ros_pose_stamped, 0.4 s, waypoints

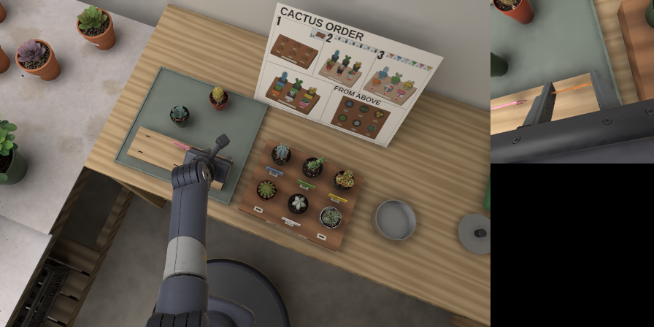R 541 81 90, 51 -8 -86, -16 -99 0, 49. Base. Camera 279 -49 1048, 26 6 -96, 21 -98 0
pose: {position: {x: 0.5412, y: 0.0812, z: 0.0900}, orientation: {x: 0.961, y: -0.079, z: 0.266, w: 0.019}}
gripper: {position: 0.0491}
base: {forward: 0.0000, left: 0.0000, turn_left: 0.000}

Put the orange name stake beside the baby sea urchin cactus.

pose: {position: {x: 0.4989, y: 0.0294, z: 0.1360}, orientation: {x: 0.959, y: -0.087, z: 0.270, w: 0.021}}
gripper: {position: 0.0428}
base: {forward: -0.0001, left: 0.0001, turn_left: 0.000}
